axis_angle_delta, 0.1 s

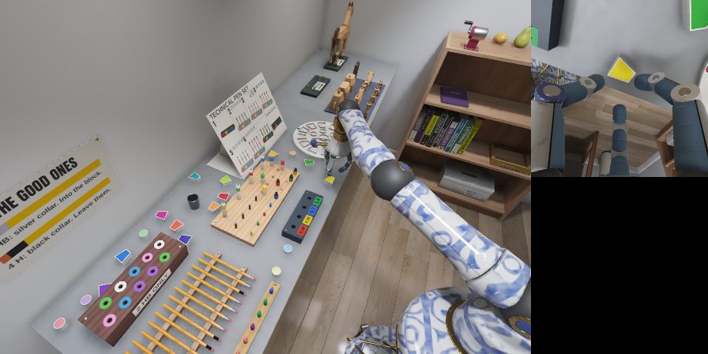R 463 -491 82, 0 0 -100, -28 -96 -1, 40, tips 0 -28 147, 24 14 146, -24 14 146. Base. Camera 482 348 822, 20 -68 -70, -95 -30 2

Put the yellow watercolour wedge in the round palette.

position: 0.7 -0.5 -1.2; rotation: -0.08 -0.27 -0.96 2.6; thumb: 0.0 0.0 0.0; index: 0.0 0.0 0.0; middle: 0.0 0.0 0.0
